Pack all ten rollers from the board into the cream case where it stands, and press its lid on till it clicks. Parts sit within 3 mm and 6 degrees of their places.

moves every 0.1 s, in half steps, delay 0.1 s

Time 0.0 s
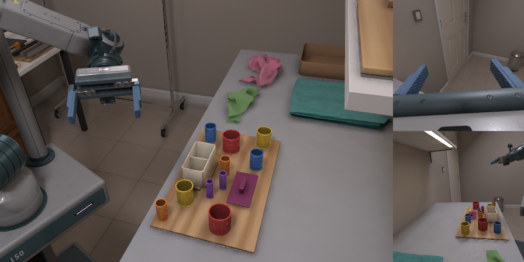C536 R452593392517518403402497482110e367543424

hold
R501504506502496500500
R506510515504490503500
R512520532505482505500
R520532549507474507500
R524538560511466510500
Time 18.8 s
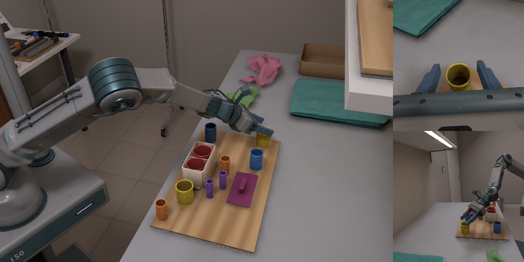C536 R548672490580555523527501404063e452591421

R500512500
R498506500
hold
hold
R500500500500500500480
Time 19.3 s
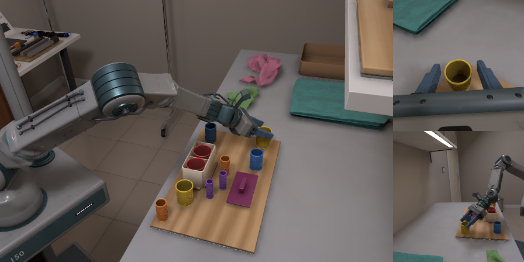C536 R548674490580555524528501404063e453594420

hold
hold
hold
R498492498
R496480497500502500493
R483462492500504500504
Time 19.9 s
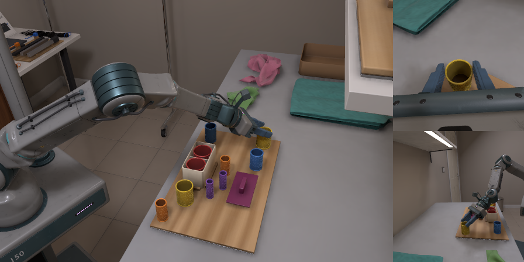C536 R548674490580555524528501404048e453593420

R462448483500506500500
R445436471500508500500
R434436465500510500500
R426444464500510500500
R418454461500510500500
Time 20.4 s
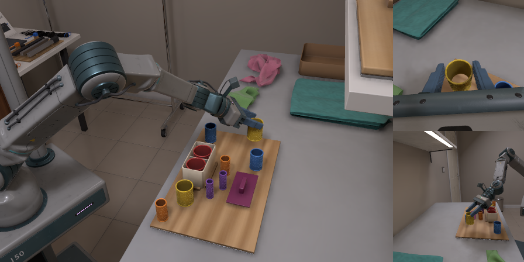C536 R538661484581555519522501403048e444579417

R415468456500510500500e440440478
R411482456500510502500e444448479
R411496456500510502500
R409504456500508500500
R415506458500508500500
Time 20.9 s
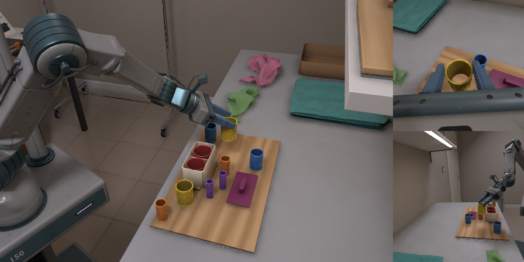C536 R516654473583555512514501401048e428564412

R424506462
R443506472500506502500
R462506481
R479504491500502500500
hold
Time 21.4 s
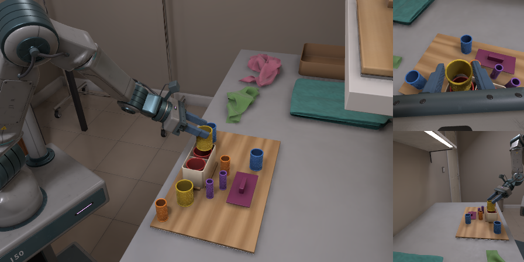C536 R499655465583555508509501400048e418557411

hold
hold
R500506500
R500514500
R500518500
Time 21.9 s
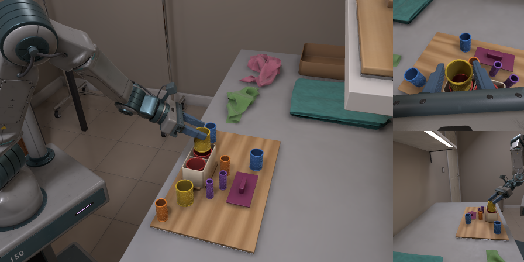C536 R497656464583555507508501400048e418557411

R500518500
R500522502
R500530502
R500540500
R500544498
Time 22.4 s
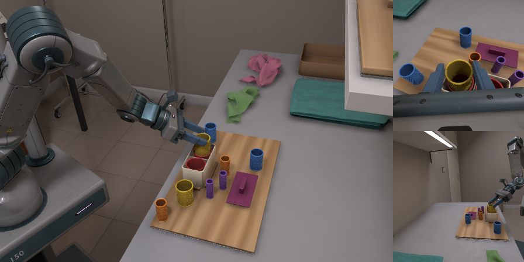C536 R498662465583555507508501400048e424561410

R500536498
R500526500
R498512500
hold
hold
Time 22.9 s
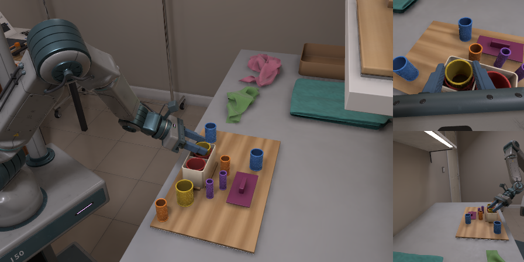C536 R498670464583555508508501400048e432567410

R500500500500500500510
R500500500500500500506
R500498500
R500486498
R497474494500502500508
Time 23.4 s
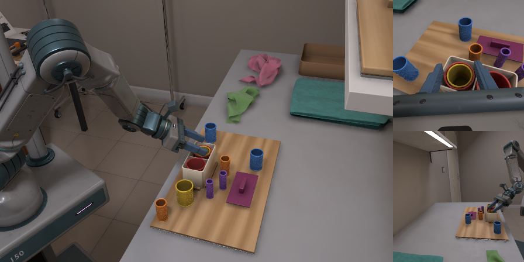C536 R498669464583555508508501400054e432567410

R488472468500512502500
R480480441501522506500
R473494418501528508500
R468504407501532508500e466480483
R466508403501534506500
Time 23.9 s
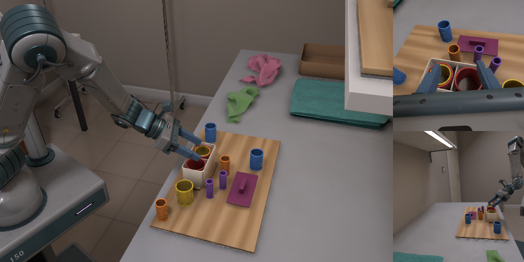C536 R493665451581559495492501400062e422560409

R466510405501534506500
R471508417499528506500
R476506434499524506500
R484504455499516506500
R490504472499510504500
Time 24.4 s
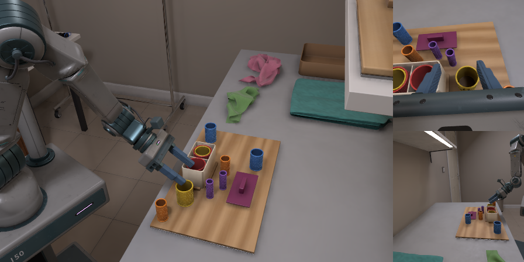C536 R485667430574563475467501406062e415556406

R496502485
R499500494500502500500
hold
hold
R500510502
R502520500
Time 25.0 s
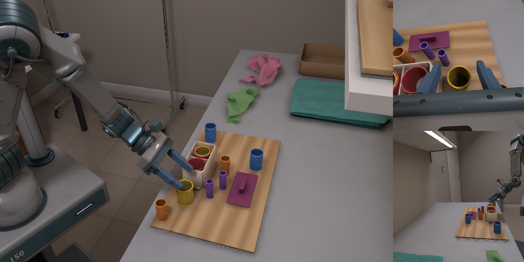C536 R484667427572563473464501407062e414555406

R502528500
R500528500
R498524500
R500518498
R500510500
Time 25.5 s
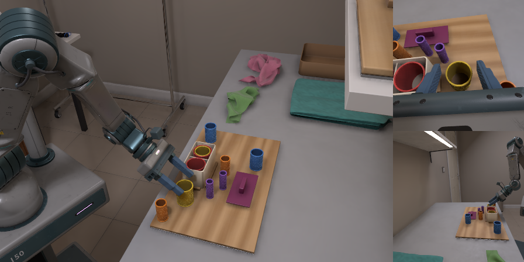C536 R484673428572563473464501407062e421560404

hold
hold
R500500500500502500481
hold
hold
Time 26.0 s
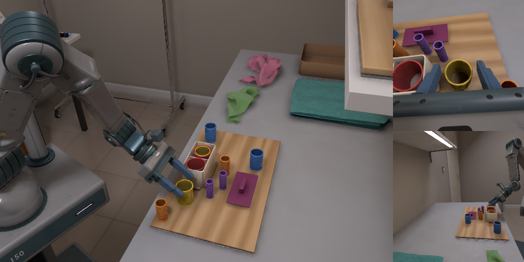C536 R484674427572563472464500407062e423561404

hold
hold
R500488500500498500494
R500472502
R501448508500494500500
R506430515500488500500
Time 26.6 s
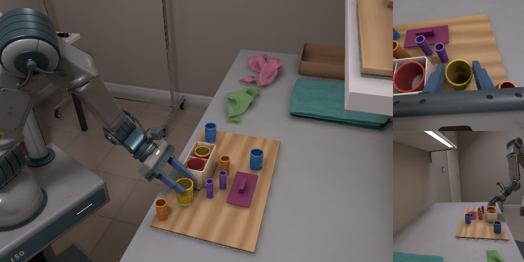C536 R485672428572563473464500407048e420559405

R510420530500480500500
R515426542500474500500
R521450557500468500500
R526476564500468498500
R524496562502472498500
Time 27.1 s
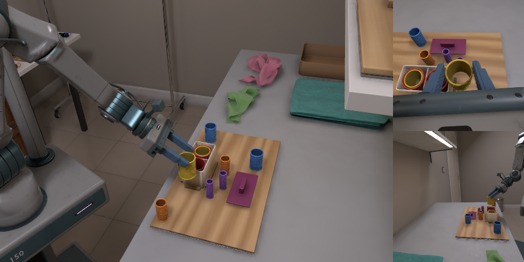C536 R488655437576563487482501402048e400549410

R519506553502476500500
R511506536500484500500
R507506521500490500500
R505502511
hold
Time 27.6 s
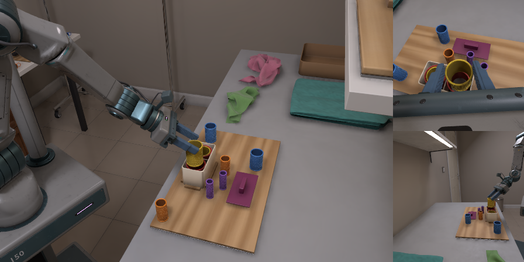C536 R492655449578563501501501400048e405551409

hold
hold
R500506500
R500514502
R500518502
R502518502
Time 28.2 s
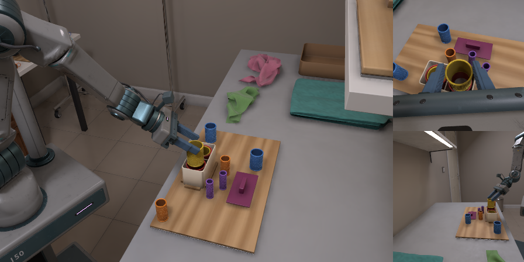C536 R493657449577563502501501400048e408552408

R500522500
R500530498e539522481
R500540500
R500544500
R500538500
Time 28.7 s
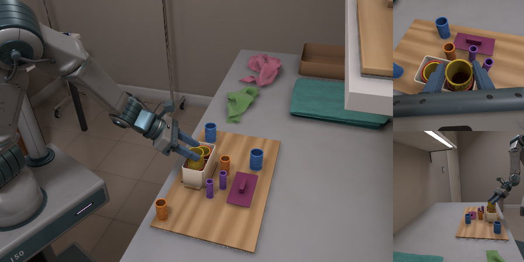C536 R493664449577563502501501400048e416557405

R498526498
R498514500
hold
hold
hold
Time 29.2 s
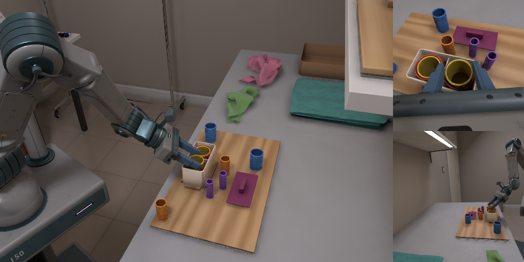C536 R493670449577563502501501400048e423561403

R500498500500500500510
R500498500500500500506
R500496500
R502484500
R508470501500498498500
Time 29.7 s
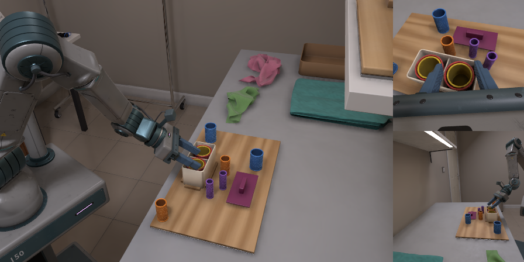C536 R493669449577563502501501400054e423561403

R541470511501494496500
R578482520501492496500
R603498528501490496500
R609504531501488494500
R609506531501488492500
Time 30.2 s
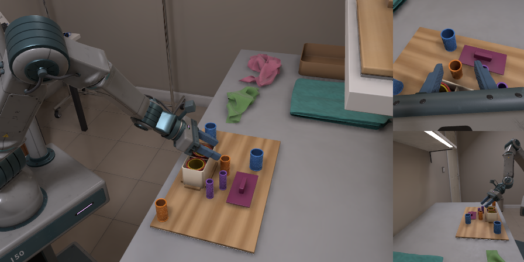C536 R510665454579561507508501400054e425563403

R607508528501488492500
R599508527499488492500
R588506524499490494500
R562504518501492496500
R539502511501494496500
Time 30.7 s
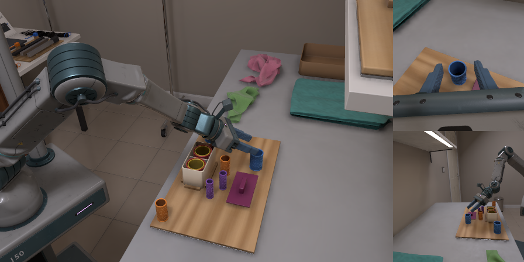C536 R533666461581557514517501401054e440576404

hold
R506500501
hold
hold
R500510500
R500520500
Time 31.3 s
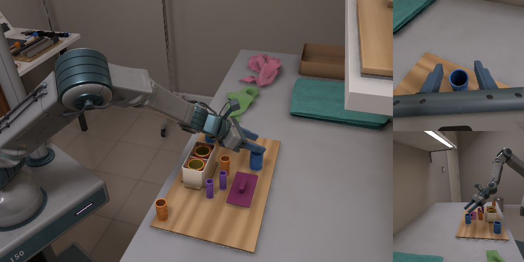C536 R539667462582555517520501402054e442579404

R500526500
R500528500
R500524500
R500518500
R500510500
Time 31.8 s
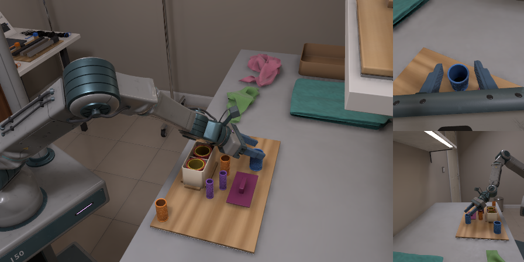C536 R539673462582555517520501402054e446583403

hold
hold
R498500500502500500480
hold
R500500500500500500500
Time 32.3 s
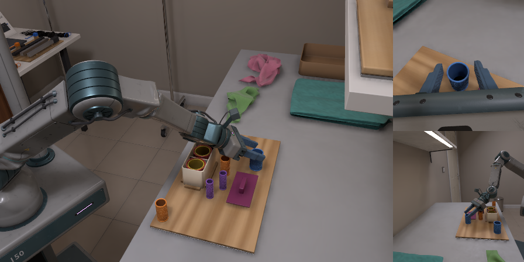C536 R539674462582555517520501402043e446584403

hold
R500496500
R496484499500500500494
R488466500
R467442502500504500500
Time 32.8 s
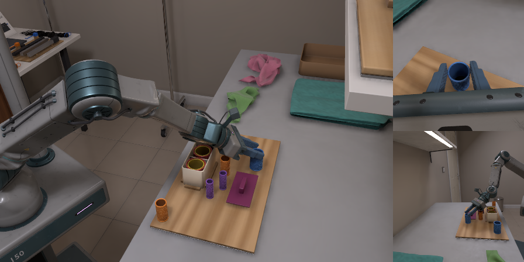C536 R539673462582555517520501402039e446583403

R445428503500506500500
R423428504500508500500
R411438504500508500500e428430513
R400458505500508502500e432440513
R397478504500508502500
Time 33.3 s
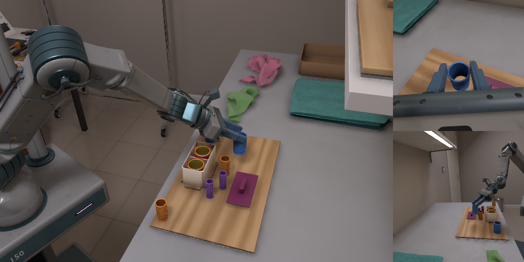C536 R523657463583555513515501401039e431566406

R400494505500508500500
R413504505500506500500
R437508504500504500500
R459506503500504500500
R482504502
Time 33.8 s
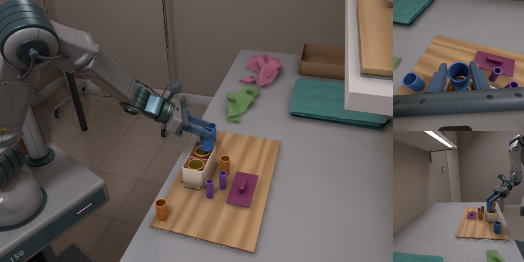C536 R500655464583555508509501400039e419557410

hold
hold
hold
R500506500
R500514502
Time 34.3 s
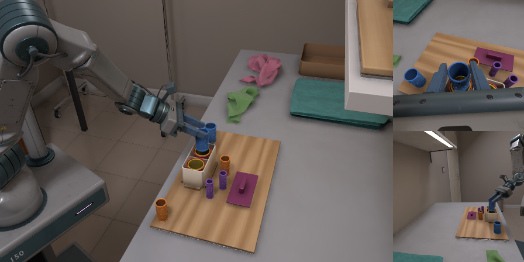C536 R498655464583555507508501400039e418557411

R500518502
R500518500
R500522500
R500530500
R500540500
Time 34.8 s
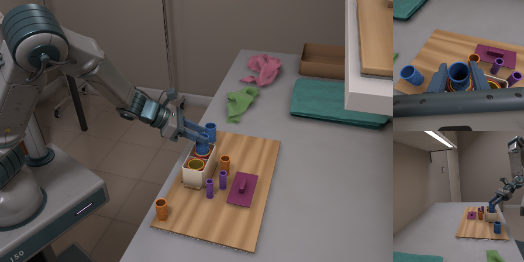C536 R498660464583555507508501400039e423560410

R500544500
R500536500
R500526500
hold
R500504500
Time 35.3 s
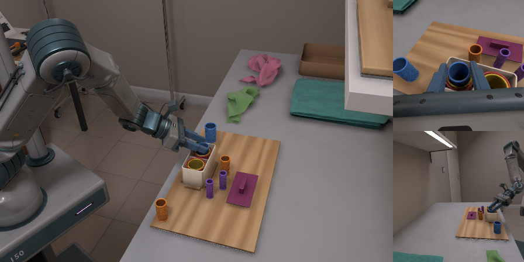C536 R498669464583555507508501400039e432566410

R500500500
hold
R500500500500500500510
R500500500500500500506
hold
hold
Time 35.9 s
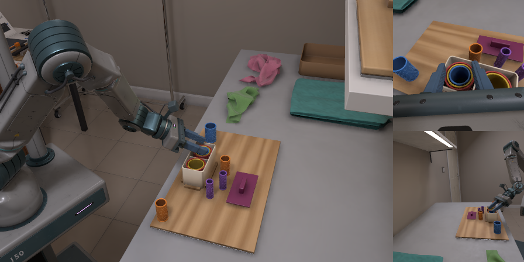C536 R498670465583555507508501400045e432567410

R500496500
R500482500
R501468508500498500508
R507472541500490502500
R516486581500480502500
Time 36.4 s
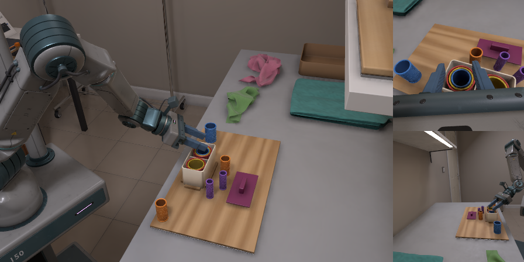C536 R498665466583555508509501400053e429565410

R522502606500474502500
R524508610500474502500
R519508601500476502500e537536527
R515508587500478502500
R510506560500484500500
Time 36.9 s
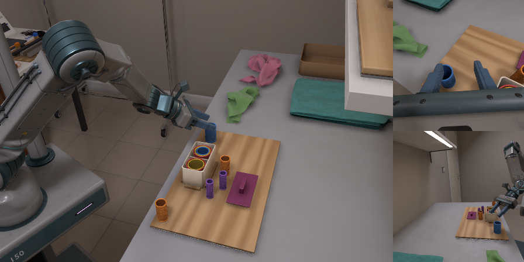C536 R503666492578557525530501405053e436570417

R507502537500490500500
R502502518
hold
R500500500
hold
R500500500
R498510498
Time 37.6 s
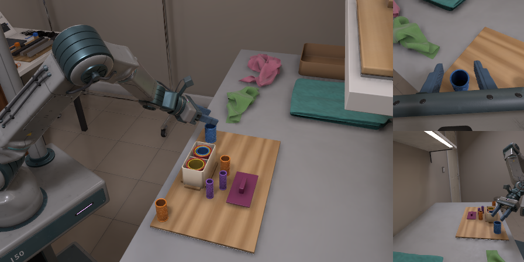C536 R505667499576557530536501407053e439573420

R498520498
R498526500
R500528500
R500524500
R500518498
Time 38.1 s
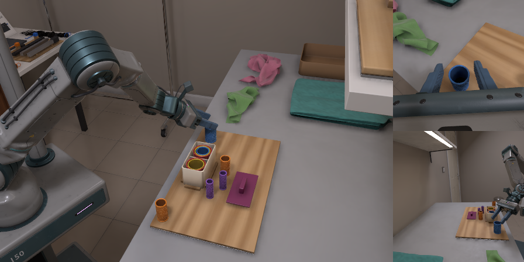C536 R505672499576557530536501407053e442577421

R498510500
hold
hold
R500500498500500500481
hold
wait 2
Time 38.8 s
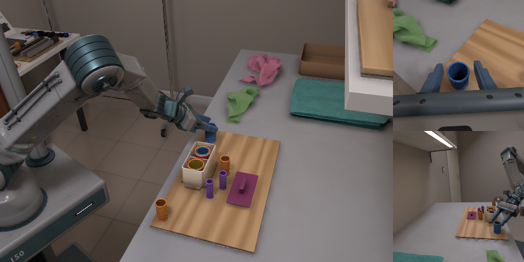C536 R505674499576557530536501407053e443579421

hold
hold
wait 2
R500496500500500500494
R498484498
R497468490500502500500
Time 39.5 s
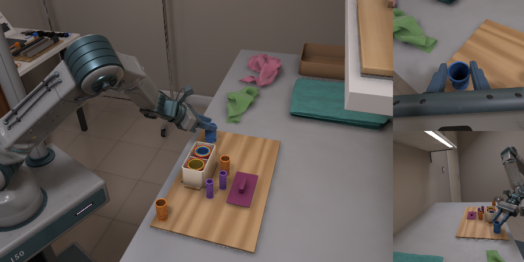C536 R505674499576557530536501407039e443578421

R492450469500508500500
R487436446500516500500
R482432425500520500500
R479436415500520500500
R478452404500520500500
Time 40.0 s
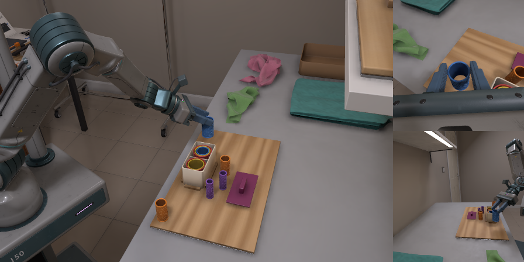C536 R502661489579557523527501404039e431566417

R477466400500520500500
R475484396500520500500e441464472
R475498396500518500500e451474471
R478506404500516500500e461482477
R480508419500514502500e468486484
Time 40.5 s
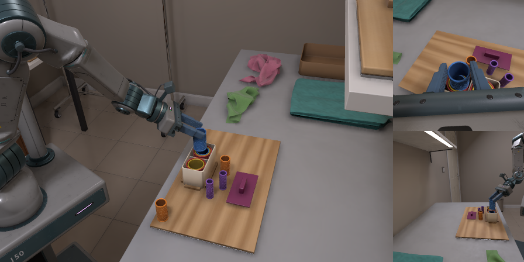C536 R496654462582557509510501400039e414554410

R485506444498510502500
R491504464498506500500
R496502483
hold
hold
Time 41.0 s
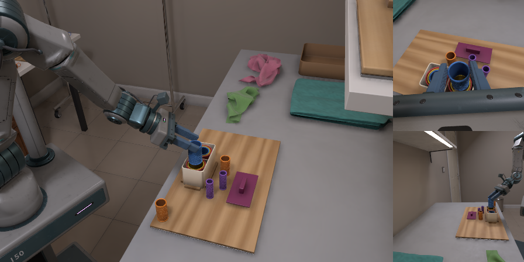C536 R492655449582557502502501400039e408552407

hold
R500506500
R502514500
R502518502
R500518502
R498522500
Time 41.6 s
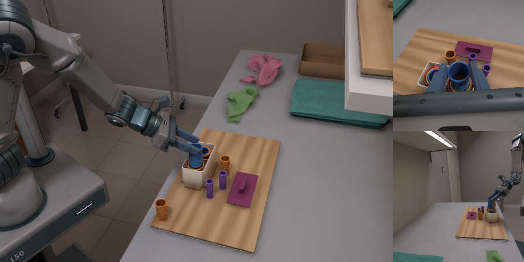C536 R493658449582557502502501400039e411554406

R500530500
R500540500
R500544500
R500536500
R500526500
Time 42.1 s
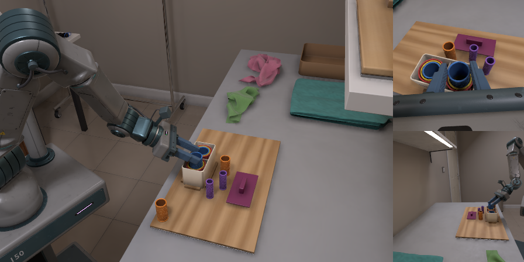C536 R493667449582557502502501400039e421560404

R498514500
hold
hold
hold
R500500500502500500510
R500500500502500500506
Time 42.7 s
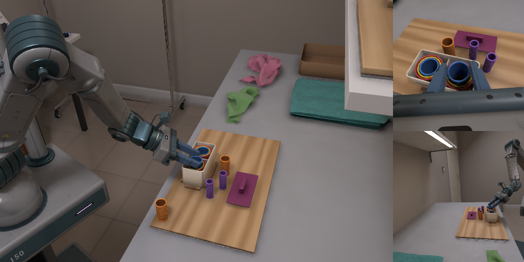C536 R492670449582557502502500400039e425563403

R500500498500500500500
hold
R500492500
R500478500
R493470489500494502500
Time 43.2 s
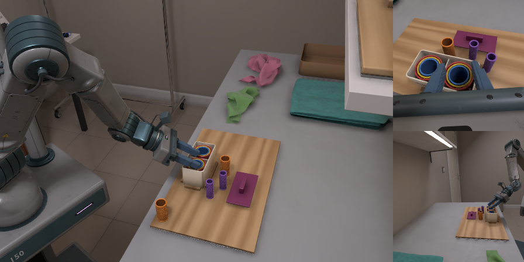C536 R492670449582557502502501400045e425562403

R482472471500482502500
R472482454497472504500
R465496445497468506500e439486427
R465506447497468508500e451508397
R469508447497470508500e457530367
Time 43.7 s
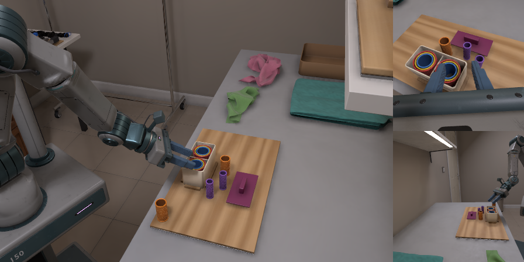C536 R488664443580559513516500401045e410555395

R471506448497470506500e453548353
R467504445497468506500e439556355
R461506442497466506500e424556373
R459506442497466506500e416548402
R461506442499466506500e420534433
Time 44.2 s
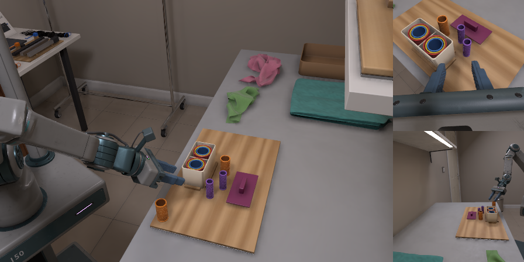C536 R478666428567565535547500411045e395566361

R465506447499468506500
R470506456497474506500
R478506471497482504500
R486504482500488502500
hold
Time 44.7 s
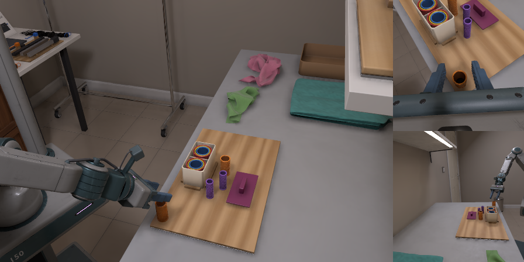C536 R469667416554568550567501426045e379571351

R499500496
hold
hold
R502510502
R503520504
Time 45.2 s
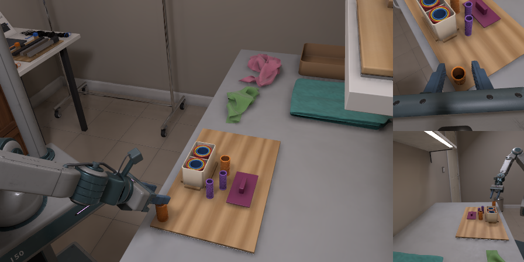C536 R469667415552568552569502428045e378572350

R503528504
R502528502
R502524502
R500518500
R500510500
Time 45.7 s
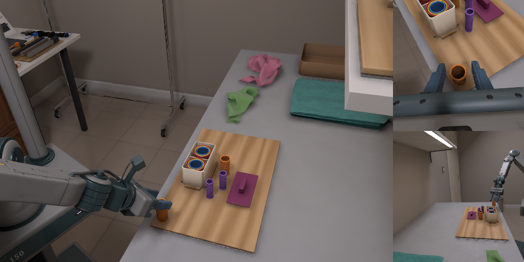C536 R469673415552568552569502428045e383576347

hold
hold
R500500500500500500480
hold
hold
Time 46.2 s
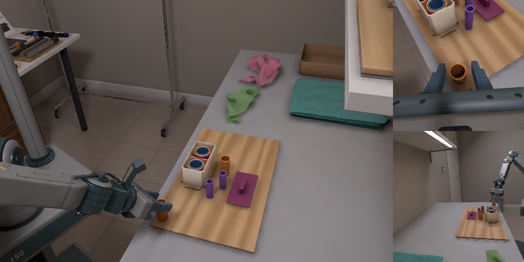C536 R469674416552568552569502428031e384577346

hold
R500498500500500500493
R500486502500502500504
R503472504500504500500
R512456518500514500500
R522446529500526500500e498456544
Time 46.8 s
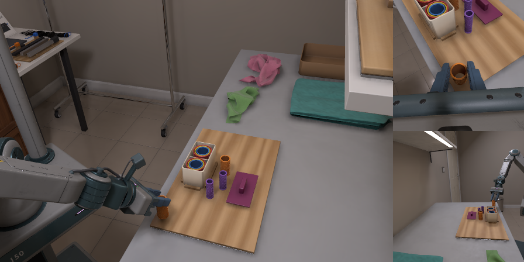C536 R470671416554568550567502426030e383575348

R527442538500532500500e502456549
R529442540500534500500e507456553
R530448544500534500500e521460555
R534458549500534500500e535464557
R539472556502534500500e555472560
